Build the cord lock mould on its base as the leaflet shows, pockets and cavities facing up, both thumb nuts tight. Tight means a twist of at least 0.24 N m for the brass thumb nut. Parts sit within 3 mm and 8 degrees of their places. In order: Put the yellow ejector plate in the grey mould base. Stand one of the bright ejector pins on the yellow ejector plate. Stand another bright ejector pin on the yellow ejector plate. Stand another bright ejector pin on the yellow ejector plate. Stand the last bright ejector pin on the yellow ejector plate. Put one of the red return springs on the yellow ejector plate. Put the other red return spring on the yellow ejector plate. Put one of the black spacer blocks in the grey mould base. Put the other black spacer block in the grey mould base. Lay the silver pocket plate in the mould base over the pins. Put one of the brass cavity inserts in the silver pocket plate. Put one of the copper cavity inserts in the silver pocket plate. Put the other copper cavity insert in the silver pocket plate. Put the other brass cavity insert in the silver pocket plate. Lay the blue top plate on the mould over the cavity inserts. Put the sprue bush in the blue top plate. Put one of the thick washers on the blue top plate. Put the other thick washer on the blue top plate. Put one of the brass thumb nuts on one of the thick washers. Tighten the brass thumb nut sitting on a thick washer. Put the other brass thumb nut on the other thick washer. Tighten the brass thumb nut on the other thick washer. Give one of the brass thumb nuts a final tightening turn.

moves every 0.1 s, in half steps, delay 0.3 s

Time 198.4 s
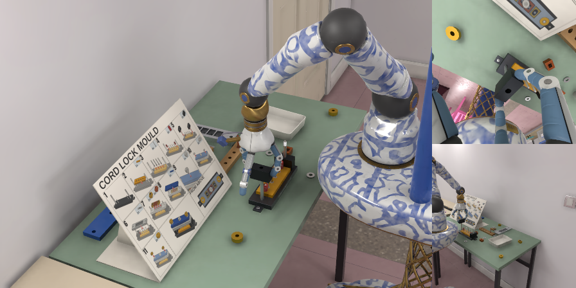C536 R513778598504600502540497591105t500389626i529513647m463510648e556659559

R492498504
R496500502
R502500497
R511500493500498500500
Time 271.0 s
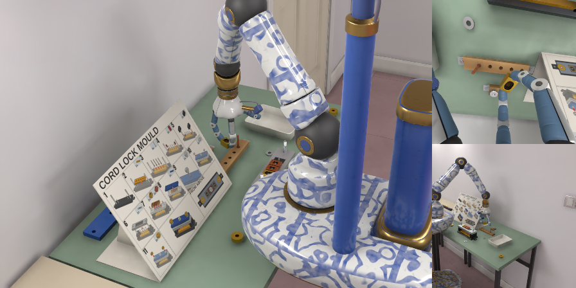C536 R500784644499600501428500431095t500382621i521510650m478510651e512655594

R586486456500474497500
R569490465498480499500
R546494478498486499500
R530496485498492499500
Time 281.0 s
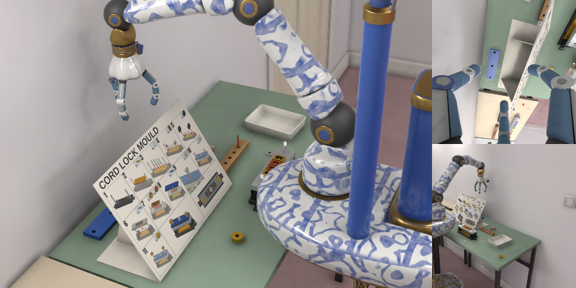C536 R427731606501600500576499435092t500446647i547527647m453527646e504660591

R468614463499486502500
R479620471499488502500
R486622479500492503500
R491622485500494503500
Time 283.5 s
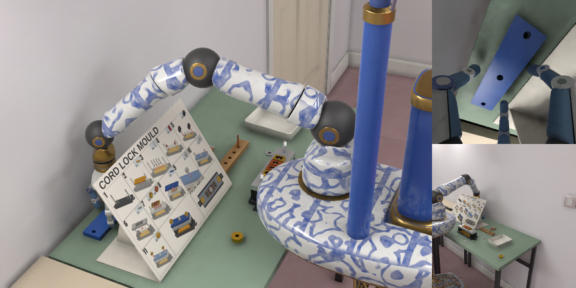C536 R412803591500600500589500454092t500446647i547527647m453527646e479696591

hold
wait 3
Rt500520500i502501500m513492500
Rt500519501i489493500
Rt500518500i486491500m513492500
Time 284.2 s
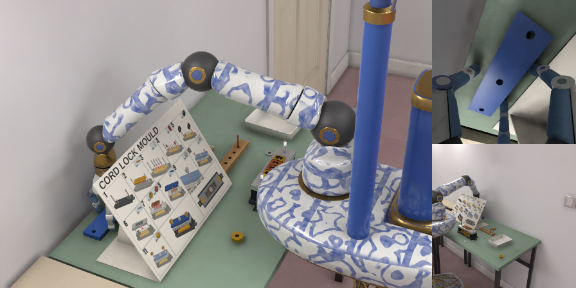C536 R412805591500600500589500454092t500446647i547527647m453527646e479697591

Rt500519499m513490499
Rt500521496i492493499m511489498
Rt500522496i496494499m508489498
Rt500520496i498492500m506487499
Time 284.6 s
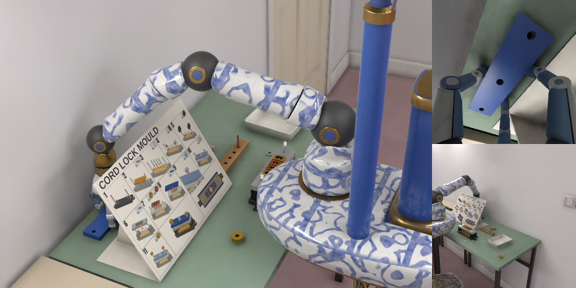C536 R412805591500600500589500454073t500458649i540525647m463525647e479697591

Ri499492500m505487499
hold
hold
R500494500
R500482500
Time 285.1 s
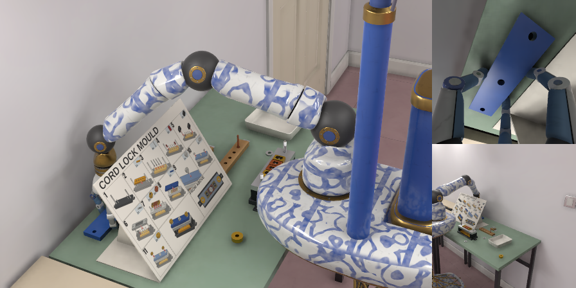C536 R412805591500600500589500454073t500460649i540527647m463526647e479696591

R500462500
R503440500500502500500
R502418501500506500500
R502404501500506500500
R502394501500506500500e524444488
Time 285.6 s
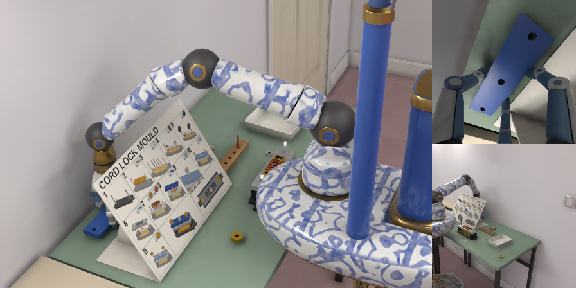C536 R412800591500600500589500454073t500460649i540527647m463526648e481692591

R504392501500508500500
R504392501500510500500
R508394503498512499500
R509392505500514497500
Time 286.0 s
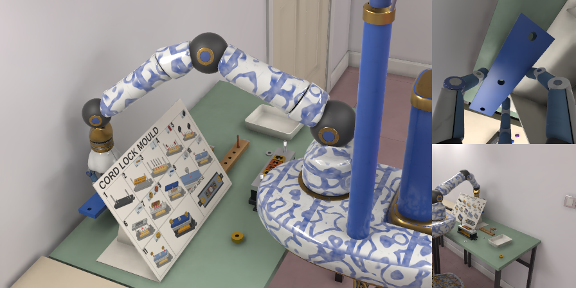C536 R412780591499600500586501449073t500460649i540527647m463526648e486680589

R511394506501516498500
R514396508500518500500
R517396511500522500500
R523400513500528500500
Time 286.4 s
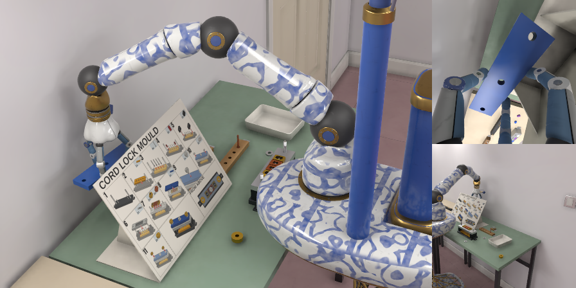C536 R414757592500600500581500441073t500460649i540527647m463526648e492671588

R526406515500534500500
R532412520498544499500
R537422524498550499500
R542438525500558500500
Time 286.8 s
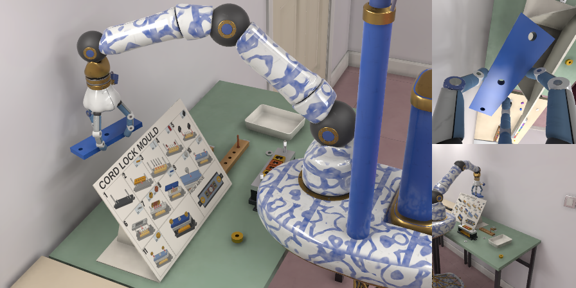C536 R417738594500600500571500430073t500460649i540527647m463526648e497665587

R547452527501564498500
R552472531501570498500
R552490531498572499500
R549508531498572499500
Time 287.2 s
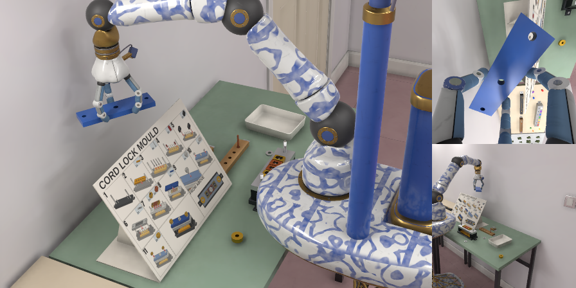C536 R425722598499600500540500409073t500460649i540527647m463526648e505657586

R545520527500568500500
R536526523500556500500
R529524518501542498500
R519518512501528498500
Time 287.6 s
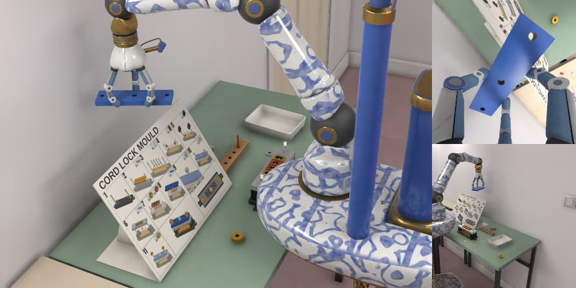C536 R436720605500600500488500401073t500460649i540527647m463526648e514651585

R511512506500516500500
R506504502
hold
hold
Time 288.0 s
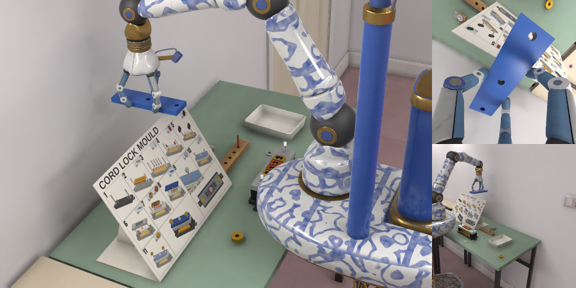C536 R442726609500600500455500411073t500460649i540527647m463526648e518649584

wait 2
B499500500
B493497500
B481492501
B468486501
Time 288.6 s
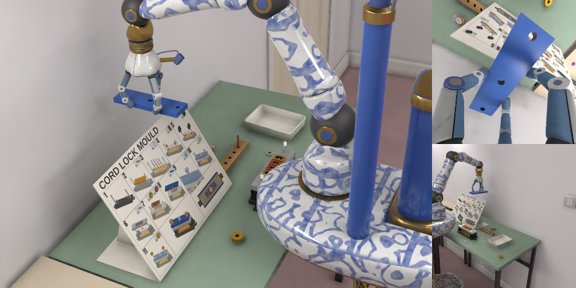C536 R443726609500600500454500411073t500460649i540527647m463526648e518649584

B458482501
B452479501
B451479502
B455481502
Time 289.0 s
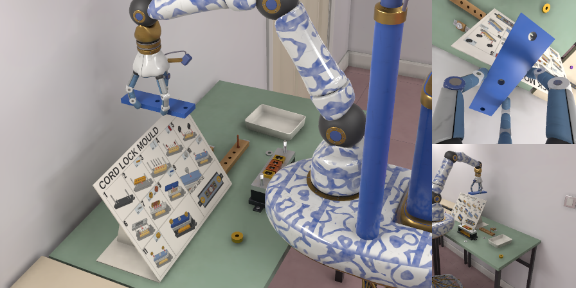C536 R453726608500600500454500411073t500460649i540527647m463526648e531649583

R500498500 B462484501
B472488500
B485493500
hold
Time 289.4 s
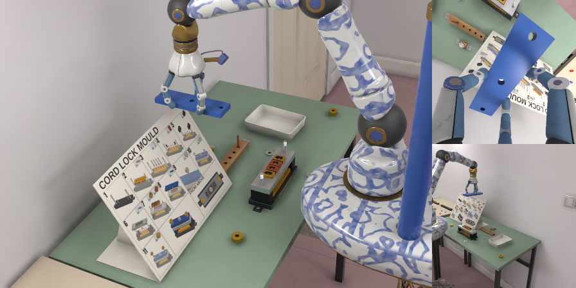C536 R475726606500600500455500411073t500460649i540527647m463526648e553648581

hold
hold
hold
hold
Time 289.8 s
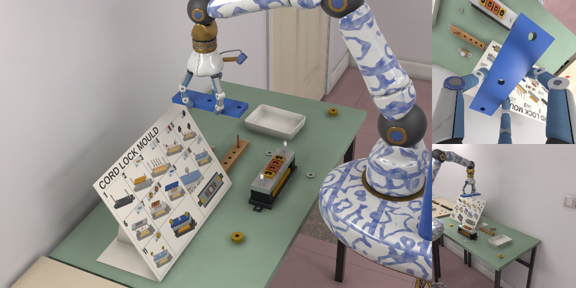C536 R481726606500600500454500411073t500460649i540527647m463526648e557648581

hold
R502496501500508500500
R508496503500516500500
R515508510500528500500
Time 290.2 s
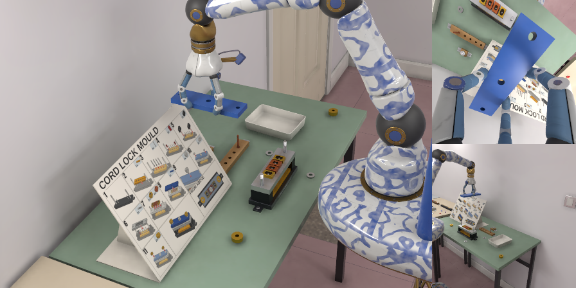C536 R481726606500600500455500411073t500460649i540527647m463526648e557648581

R526524516500540500500
R534544522500550500500
R539558525500556500500
R543566529500560500500
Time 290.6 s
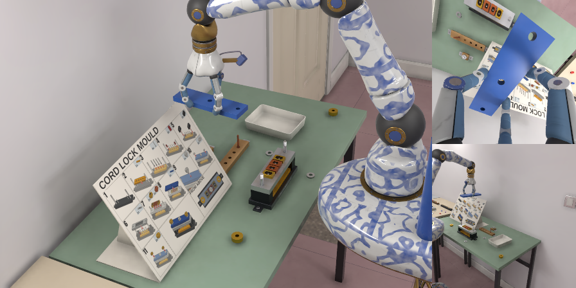C536 R482727606500600500445500417073t500460649i540527647m463526648e557648580

R546570529500562500500
R544568528500560500500
R543570526500562500500
R543568526501562498500
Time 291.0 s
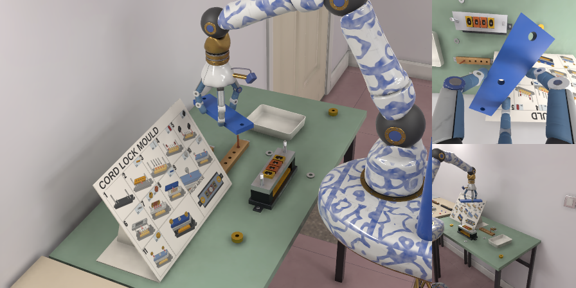C536 R490740612500600500416499446073t500460649i540527647m463526648e560647581

R543568526501562498500
R540566527500562500500
R540564527498560499500
R534554522500552500500
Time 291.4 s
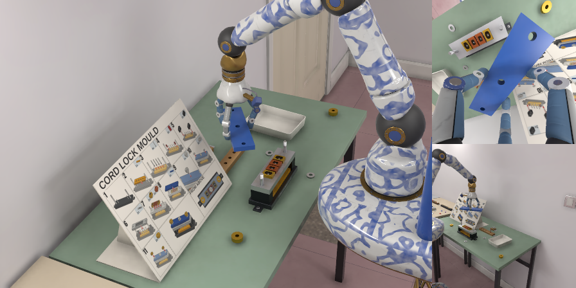C536 R501757618500600500400500495073t500460649i540527647m463526648e557649583

R529544518500542500500
R520528511500528500500
R512516507500516500500
R505504504
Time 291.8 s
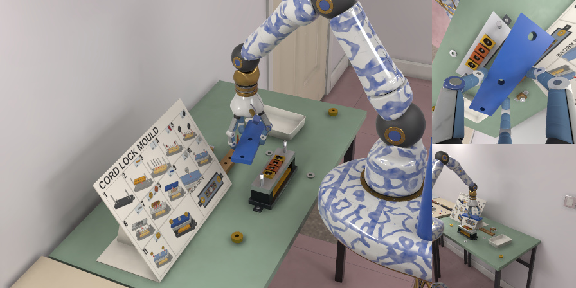C536 R508769623500600500405500532073t500460649i540527647m463526648e554651585

R503498500500502500500
hold
hold
R500498500
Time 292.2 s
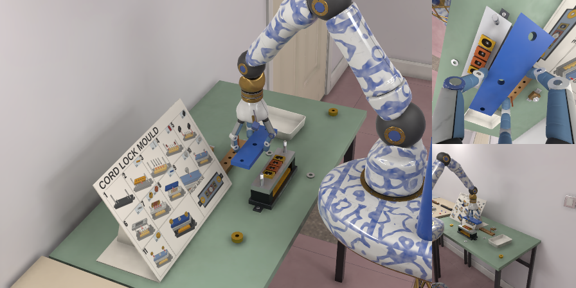C536 R511774625500600500411500546073t500460649i540527647m463526648e553652587

hold
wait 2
R508496496
R518498494
R529498490500498497500
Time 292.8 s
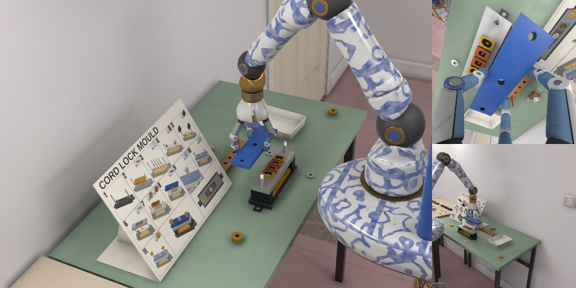C536 R511774624500600500411500546073t500460649i540527647m463526648e553652587

R535500485
R541502481
R542502482500500497500
R533504488
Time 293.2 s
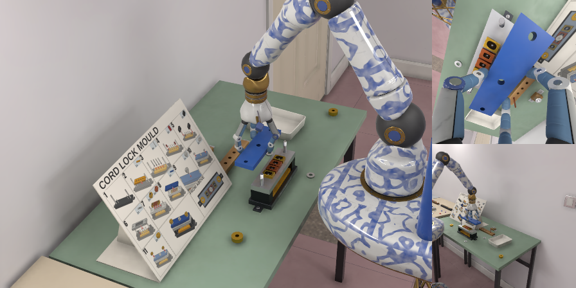C536 R515774623501600500411501545073t500460649i540527647m463526648e555651586

R520506491
R509508495
R504506498
R500504500
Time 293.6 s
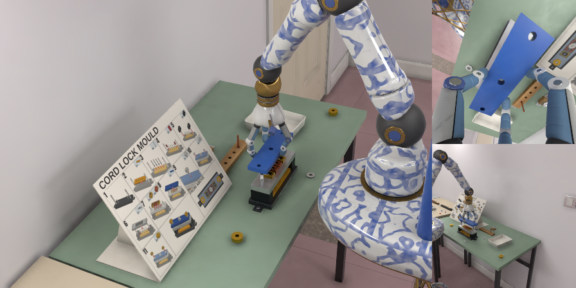C536 R522775620502600500411502545073t500460649i540527647m463526648e558649585

R500502500
R500504500
R500506500
R500506500
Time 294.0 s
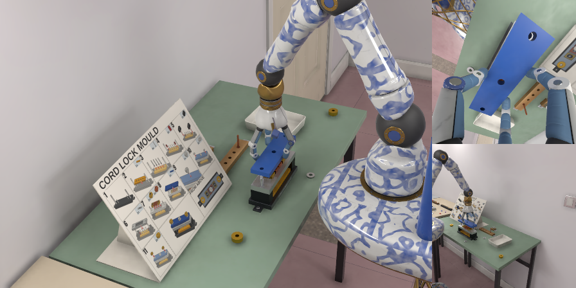C536 R524777619502600500411502545073t500460649i540527647m463526648e557649585

R500504500
hold
hold
hold
